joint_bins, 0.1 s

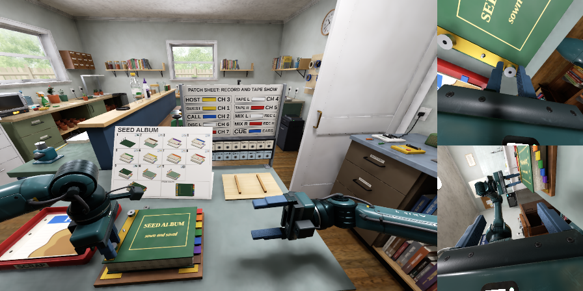R joints 82 70 -105 115 2 45 -23, 370 -109 149, -3 100 -6, -1 -6 -100, 96. L joints 81 65 -79 126 -91 94 166, 365 249 81, 1 -1 -100, -96 -28 0, 26. Torso joints 370. Base. Camera 121 -4 470, 90 -4 -43, -4 -100 0

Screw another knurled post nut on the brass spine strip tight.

128 128 128 128 128 128 128 223 128 128 128 128 128 128 127 60 128 128 128 128
